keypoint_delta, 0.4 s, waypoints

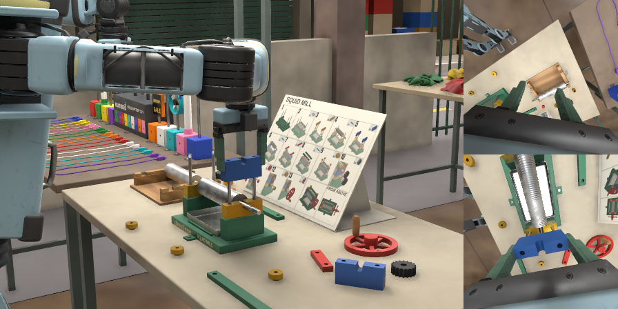R 14 354 1440, 0 100 0, 87 0 50, 92. L -314 225 1831, 0 100 0, 25 0 97, 58. Base. Camera 544, 0 23 97, 100 2 0

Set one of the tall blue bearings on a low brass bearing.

R501541499508500505491499495 L500500500 B500500500
